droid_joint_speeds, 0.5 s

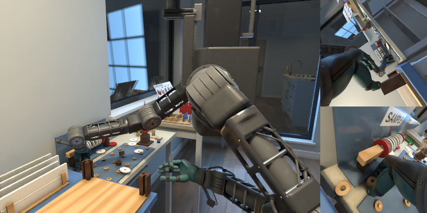R joints 47 2 -44 47 1 -94 115, 644 -163 12, 7 11 -99, 11 -99 -10, 28, tips 15 17 124, 15 76 125, 6 44 74, -10 40 66. L joints -44 35 -57 125 -126 -45 21, 188 42 129, 97 23 -2, -23 97 -1, 45, tips 15 -17 124, 24 -77 126, 7 -77 125, -10 -40 66. Torso joints 372. Base. Camera 90 781 557, 14 -97 -22, -99 -15 0

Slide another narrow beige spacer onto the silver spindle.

[0.00, 0.00, 0.00, 0.00, 0.00, 0.00, 0.00, 0.83, 0.000, 0.010, 0.000, 0.000, -0.013, 0.000, 0.000, 0.000, 0.000, 0.000, 0.000, 0.000, 0.00, 0.00, 0.00, 0.00, 0.00, 0.00, 0.00, 0.53, 0.000, 0.000, 0.000, 0.000, 0.000, 0.000, 0.000, 0.000, 0.000, 0.000, 0.000, 0.000, 0.000, 0.000, 0.000, 0.000]
